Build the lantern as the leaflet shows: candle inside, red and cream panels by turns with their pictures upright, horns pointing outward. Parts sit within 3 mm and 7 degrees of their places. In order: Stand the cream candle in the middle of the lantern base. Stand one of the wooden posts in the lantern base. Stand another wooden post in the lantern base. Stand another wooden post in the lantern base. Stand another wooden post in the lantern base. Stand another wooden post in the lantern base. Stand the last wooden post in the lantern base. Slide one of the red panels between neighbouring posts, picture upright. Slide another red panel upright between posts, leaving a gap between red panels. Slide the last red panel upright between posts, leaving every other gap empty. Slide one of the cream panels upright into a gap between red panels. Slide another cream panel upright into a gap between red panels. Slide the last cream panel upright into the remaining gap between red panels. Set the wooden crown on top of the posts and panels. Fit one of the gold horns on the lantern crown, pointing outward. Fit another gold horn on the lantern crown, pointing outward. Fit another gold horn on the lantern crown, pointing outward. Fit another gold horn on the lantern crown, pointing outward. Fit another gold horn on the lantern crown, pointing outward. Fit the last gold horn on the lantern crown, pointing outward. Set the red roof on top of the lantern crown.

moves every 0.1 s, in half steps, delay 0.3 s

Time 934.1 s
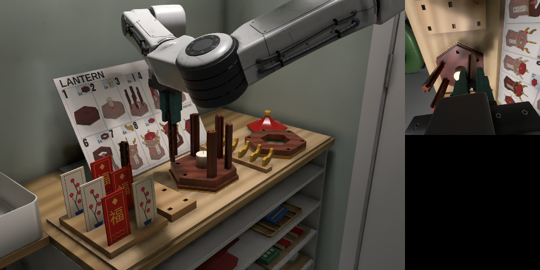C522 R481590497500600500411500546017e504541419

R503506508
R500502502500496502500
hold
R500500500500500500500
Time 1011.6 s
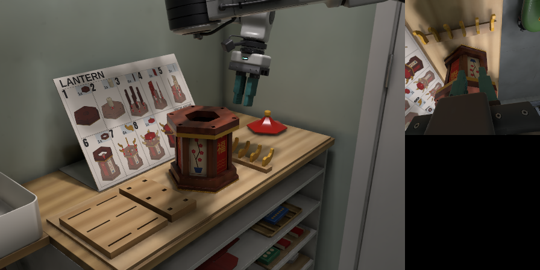C522 R527590521481595476576499435023e497520465

R510576519499500504500
R503558508
R503538504
R500518500
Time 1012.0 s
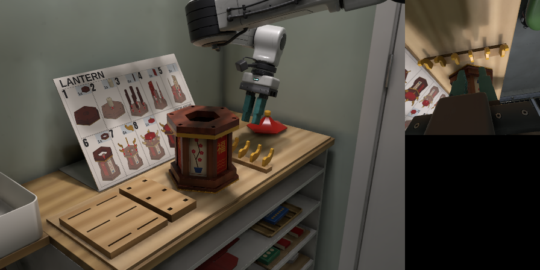C522 R532607529475592471576500435023e505530478

hold
R500500500
hold
R500502498e499492504
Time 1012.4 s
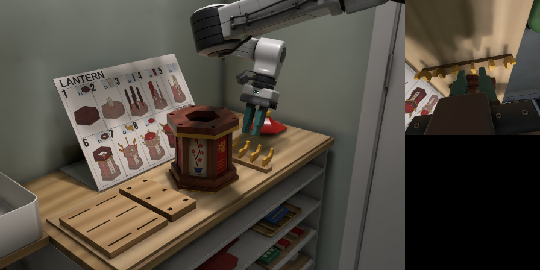C522 R532613530475593471576500435023e506533479

R497512494e500500500
R492524491
R490534488
R489536486
R492532489
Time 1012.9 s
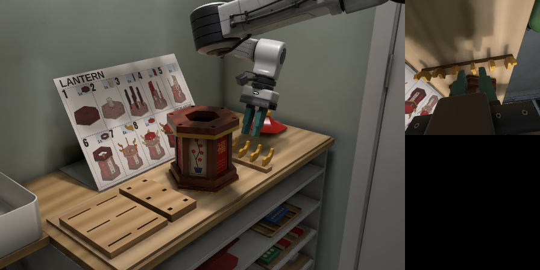C522 R532615529475593471576500435023e506534478

R495526493500500500477
R495514495
R497506496
hold
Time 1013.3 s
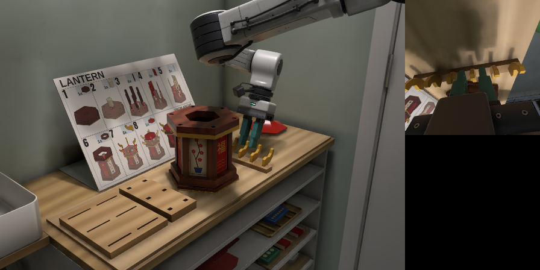C522 R530622527475593471576500435023e507537476

hold
hold
hold
hold
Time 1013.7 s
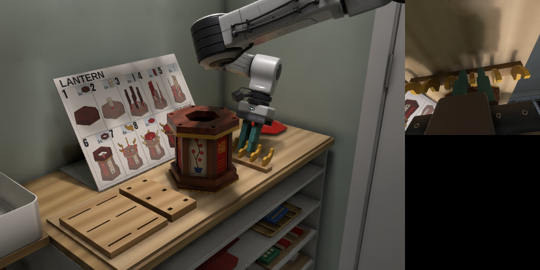C522 R529624526475593471576500435010e507538476

R500496500
R500482500
R500466500
R500448498
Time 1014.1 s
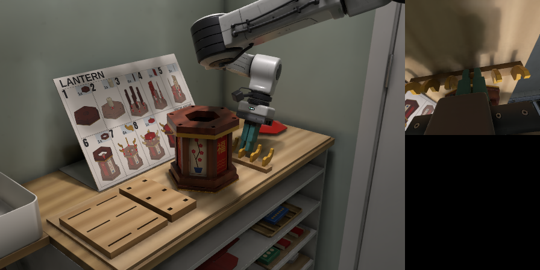C522 R529623526475593471576500435007e507537476

R499434496500498500500e483462497
R499414492504490501500e477452488
R496396487507480503500e473450474
R489388474513466504500e464428460
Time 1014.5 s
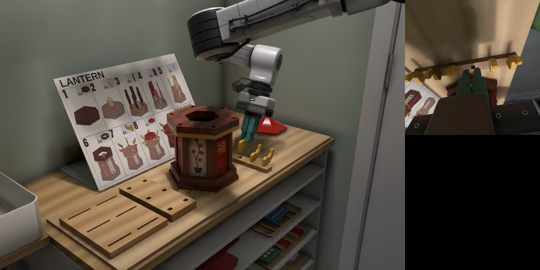C522 R529613526475593471577500436007e504532475

R483390462517454505500e461424442
R477402453521440506500e464430425
R474416448525428506500e470434412
R470434447525422504500e475456397
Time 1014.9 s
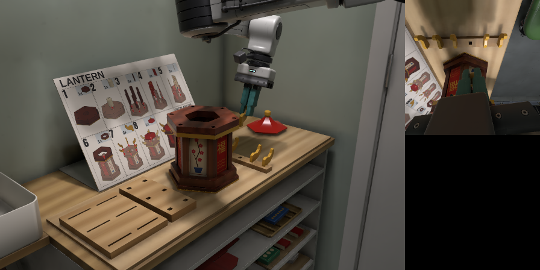C522 R527590520478595475589509455007e497518466

R466448447525418502500e484484389
R462462448524416500500e496514387
R460472450522416500500e505530391
R459480453520416496500e512528398
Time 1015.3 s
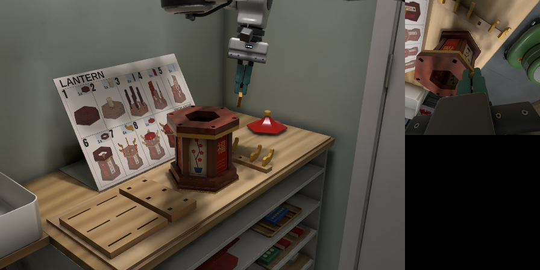C522 R521575509487598484598515512007e492509445

R457486455519414494500e514508400
R455492455517414493500e519510405
R454496458515414491500e525520412
R452500460512414488500e528530422
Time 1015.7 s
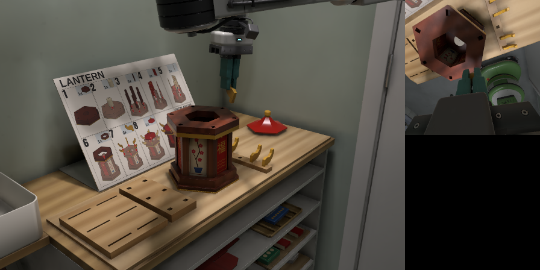C522 R512570499496600494571507570007e495513422

R450504460512414486500e532532429
R446508463509416484500e532534439
R445512465507416482500e531534448
R444516470505416481500e527532460
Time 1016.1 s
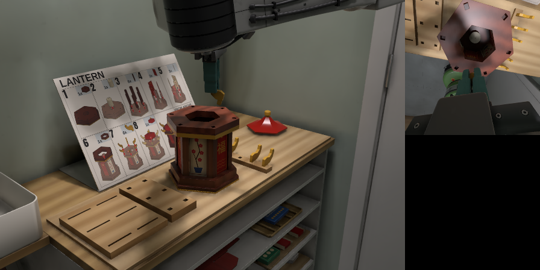C522 R502570489505600505514495599007e501519405

R444518472504420479500e526532467
R449520477502430479500e520528478
R456520482501440482500
R467520488499458486500
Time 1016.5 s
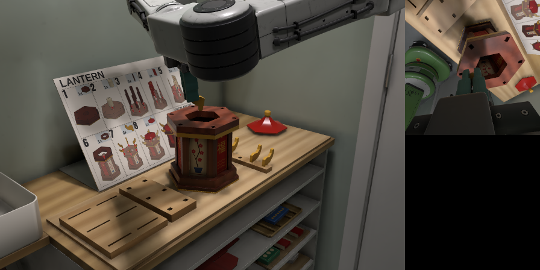C522 R490573482513598515453493588007e507526396

R478518492499474492500
R491510498499486496500
hold
hold
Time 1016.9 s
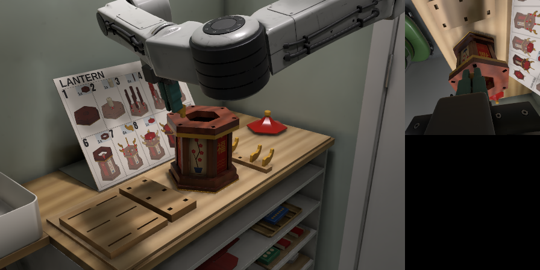C522 R482578479518596520426500567007e510530394

R498506498
R496514499
R498518500
R500516500
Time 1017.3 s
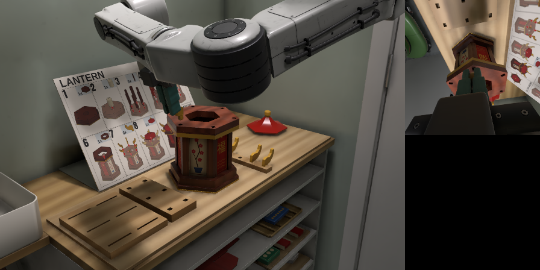C522 R482579479518596521424500566007e510531394

R500514500
R500512500
R500510500
R500508500
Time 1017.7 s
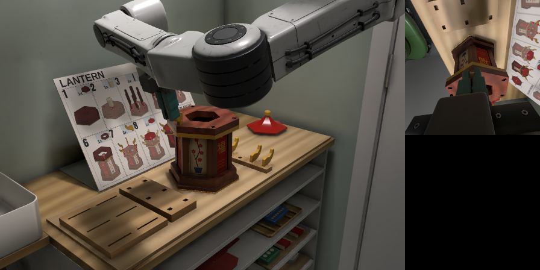C522 R482582479518596521425500566007e511533395

hold
hold
R500500498
hold
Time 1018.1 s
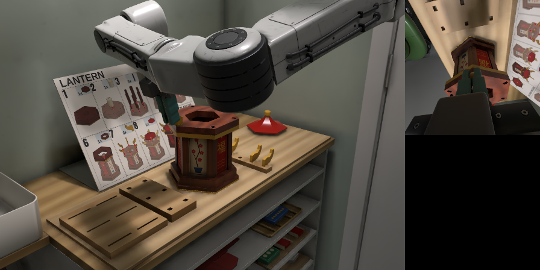C522 R482584479518596521425500566007e511534395

hold
hold
R500500500500500500511
hold
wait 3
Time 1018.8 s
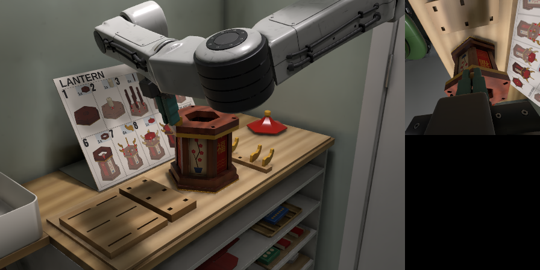C522 R482584479518596521425500566007e511534395

hold
hold
hold
R497482496
